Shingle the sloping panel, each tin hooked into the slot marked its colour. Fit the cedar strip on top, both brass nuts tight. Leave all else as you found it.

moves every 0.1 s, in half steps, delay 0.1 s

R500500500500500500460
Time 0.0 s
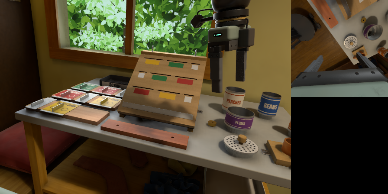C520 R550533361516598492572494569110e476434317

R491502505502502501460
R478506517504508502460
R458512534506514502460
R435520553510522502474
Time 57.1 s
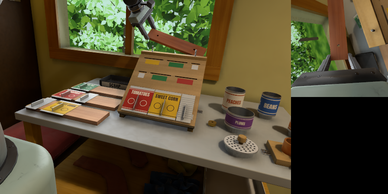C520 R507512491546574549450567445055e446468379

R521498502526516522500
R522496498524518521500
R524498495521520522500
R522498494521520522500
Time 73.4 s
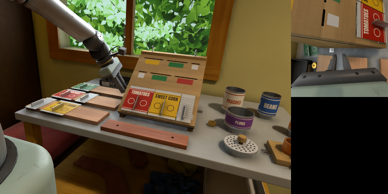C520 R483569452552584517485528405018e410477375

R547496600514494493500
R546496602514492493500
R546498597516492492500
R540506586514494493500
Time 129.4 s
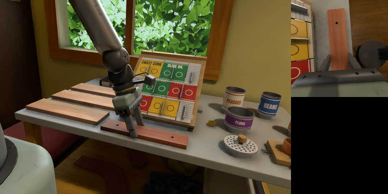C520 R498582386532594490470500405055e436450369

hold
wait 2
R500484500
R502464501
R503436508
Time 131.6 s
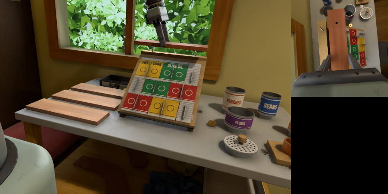C520 R520517448535594497470508405055e453456373

R522492561
R515498547
R509510530500500500500
R504516512
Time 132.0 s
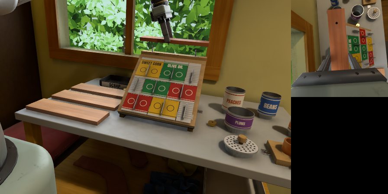C520 R524517458535594496469508405055e469474378

R500510504
R499500502500498500500
hold
R500500500
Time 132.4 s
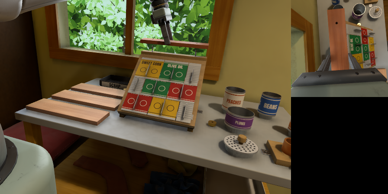C520 R524519459535594496470507405055e470476378

hold
hold
hold
R501504498
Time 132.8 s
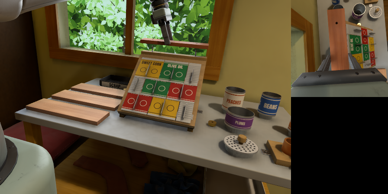C520 R524519459535594497470508405055e470476378

R501510498497502501500
R500510500
R502510501
R498506499
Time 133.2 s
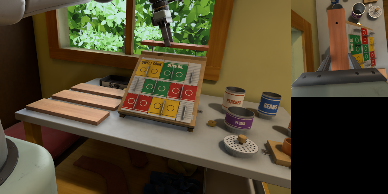C520 R524521459534594495469506405055e472479378

R500508500
R502512501
R500518500
R499522502497500501500
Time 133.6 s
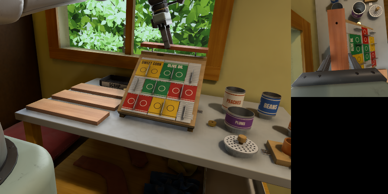C520 R524524459534594495469506405055e470478378

R499522502
R500520500
R498508499500500500500
hold
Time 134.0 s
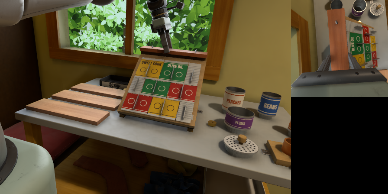C520 R524527459533594494469505405055e471481379

hold
hold
hold
R500502500500500500517
hold
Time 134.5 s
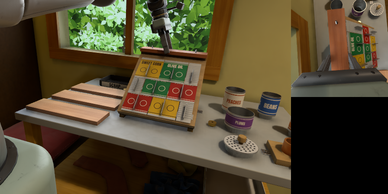C520 R524527459534594494469505405055e471481379

hold
hold
R500496500
R500482500
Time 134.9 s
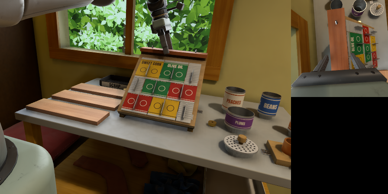C520 R524527459534594494469505405072e471481379

R501466498503498499472
R505452489502488501500
R506444474498474504500
R520462452491452507500
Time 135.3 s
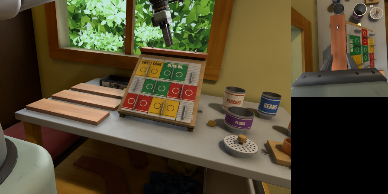C520 R525518456533594497479505402044e466469376

R527486431483430510500
R533508421479414515500
R539528421478404517500
R547546424480398516500
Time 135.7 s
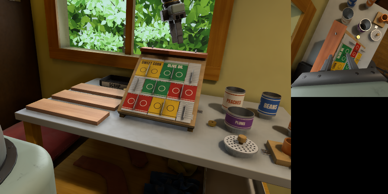C520 R533519440524597502540492409044e466450366

R547554429483394515500
R547560433486392514500e562486465
R549562434488392512500
R549562434493392512500
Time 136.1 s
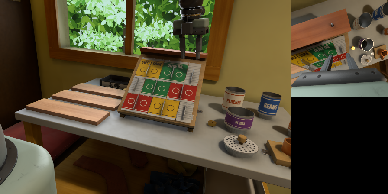C520 R543532425511599505594492467044e480446358

R551562435497392512500
R551568441500394511500
R551578450502398510500
R549588460505406509500
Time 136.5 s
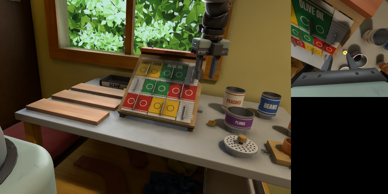C520 R554547412497600507589499545044e498451349

R545594471508414508500
R536592482507434505500
R524586488505458504500
R511568494502478501500
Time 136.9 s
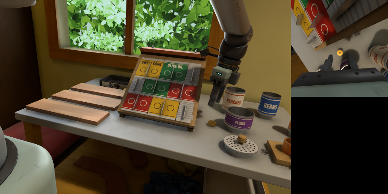C520 R562567408488599508557500582044e512467347

R503546497
R499522502
hold
hold
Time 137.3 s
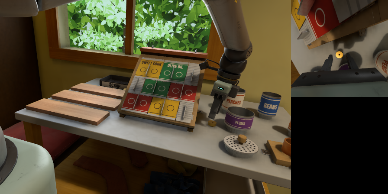C520 R563573407488599507554500584044e514471347

hold
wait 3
R500510500
R501520498
R501532498
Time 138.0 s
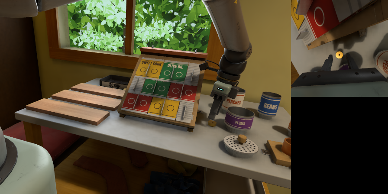C520 R563576407488599507554500584044e514472348

R501536498
R498530499
R500518500
R500508500
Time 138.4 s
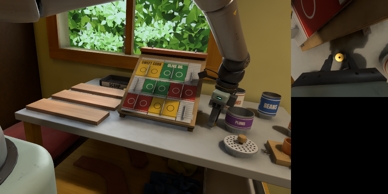C520 R563582407488599507554500584044e515476348

hold
hold
R500500500502500501460
R500500500502500501460
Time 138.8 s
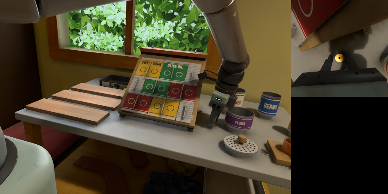C520 R563582407488599508554500584039e515476348

R500500500500500500461
hold
hold
hold
R500482500
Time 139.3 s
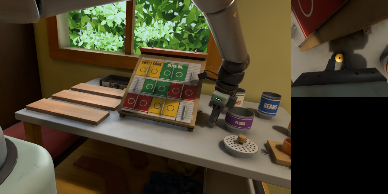C520 R563582407488599508554500584026e515476348

R500462500
R499434502500502500500
R497412503499506502500e476444494
R491396505498514499500e469434496
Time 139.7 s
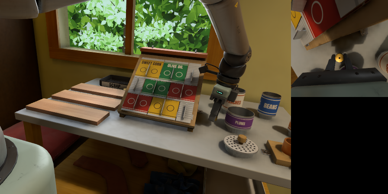C520 R563572407488599508555500583026e512467347

R484394513498522499500e467434495
R474400522498526499500e461440499
R465408533499530502500e456448506
R453418545500532500500e453458513
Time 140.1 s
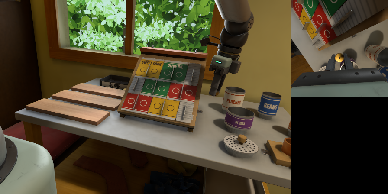C520 R558549411490599509568500573026e504454347

R446424556500532500500
R440432560500532500500
R441436564500532500500
R441440564500532500500
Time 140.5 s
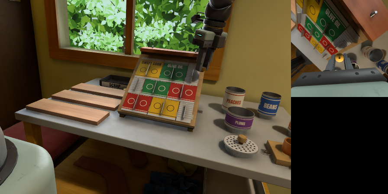C520 R546533423493599511584500554026e493447351

R439440563500532500500
R436442564500530500500
R437444567500530500500
R436454571500530500500
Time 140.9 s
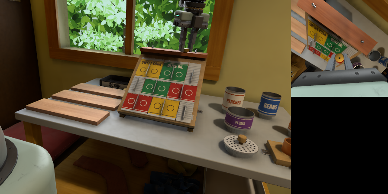C520 R532520437496599513595500532026e484447356

R432464574500528500500
R429476577502526501500
R429486577502524501500
R437496569502522501500
